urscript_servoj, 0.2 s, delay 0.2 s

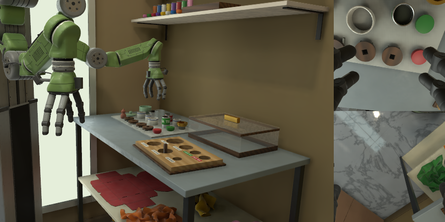R joints 36 -42 74 84 111 158 -15, 323 -373 209, 0 0 -100, 0 100 0, 126, tips 18 -74 147, 18 74 147, -18 74 147, -18 -74 147. L joints 35 -17 71 54 132 134 -124, 424 435 179, 4 1 -100, 77 -64 2, 79, tips 18 47 147, 18 -47 147, -18 -47 147, -18 47 147. Torso joints 838. Base. Camera 737 -1198 429, -15 97 -19, 99 16 3
servoj([0.6288, -0.7271, 1.3000, 1.4600, 1.9375, 2.7638, -0.2629]) # right
rq_move(0) # right
set_thumb([0.018, -0.074, 0.147]) # right
set_index([0.018, 0.074, 0.147]) # right
set_middle([-0.018, 0.074, 0.147]) # right
set_ring([-0.018, -0.074, 0.147]) # right
servoj([0.6145, -0.3040, 1.2371, 0.9452, 2.2967, 2.3310, -2.1632]) # left
rq_move(96) # left
set_thumb([0.018, 0.047, 0.147]) # left
set_index([0.018, -0.047, 0.147]) # left
set_middle([-0.018, -0.047, 0.147]) # left
set_ring([-0.018, 0.047, 0.147]) # left
set_torso([0.838])
set_base([0.000, 0.000, 0.0000])

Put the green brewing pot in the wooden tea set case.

servoj([0.8296, -0.1354, 1.1105, 0.8575, 2.3591, 2.2345, -2.1469]) # left
rq_move(95) # left
set_index([0.018, -0.047, 0.146]) # left
set_middle([-0.018, -0.047, 0.146]) # left
set_ring([-0.018, 0.047, 0.146]) # left
set_base([0.000, 0.000, 0.0001])
